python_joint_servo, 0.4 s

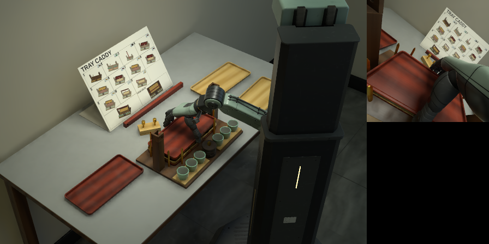R joints -84 -12 131 -19 -85 30, 175 384 62, 0 4 -100, 64 76 4, 115, tips 19 -23 141, 28 135 144, 5 134 145, -16 135 141. Torso joints 645. Base. Camera -1461 467 1524, 76 -4 -65, -6 -100 0
arm.servo_j([-1.460, -0.209, 2.289, -0.340, -1.481, 0.523])
arm.gripper.move(0.115)
arm.move_thumb(0.019, -0.023, 0.141)
arm.move_index(0.028, 0.135, 0.144)
arm.move_middle(0.005, 0.134, 0.145)
arm.move_ring(-0.016, 0.135, 0.141)
torso.move(0.645)
base.move(0.000, 0.000, 0.000)

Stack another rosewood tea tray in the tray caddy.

arm.servo_j([-1.460, -0.224, 2.261, -0.342, -1.437, 0.540])
arm.move_thumb(0.019, -0.019, 0.143)
arm.move_index(0.028, 0.130, 0.145)
arm.move_middle(0.005, 0.132, 0.146)
arm.move_ring(-0.016, 0.133, 0.141)
